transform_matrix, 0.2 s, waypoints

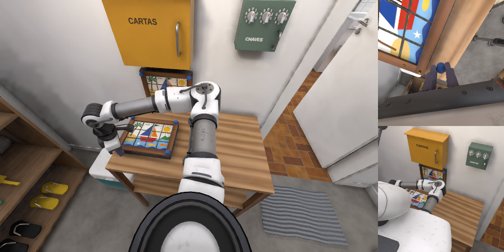R 573 313 75, 0 0 -100, -86 -51 0, 20. Base. Camera 248 1 632, 65 1 -76, 2 -100 0
matrix: 0.512 -0.859 -0.001 0.573 -0.859 -0.512 -0.005 0.313 0.004 0.004 -1.000 0.075; gripper: 0.020
base: 0.000 0.000 0.000

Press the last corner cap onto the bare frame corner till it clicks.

matrix: 0.505 -0.863 -0.005 0.605 -0.863 -0.505 0.003 0.345 -0.005 0.003 -1.000 0.087; gripper: 0.000
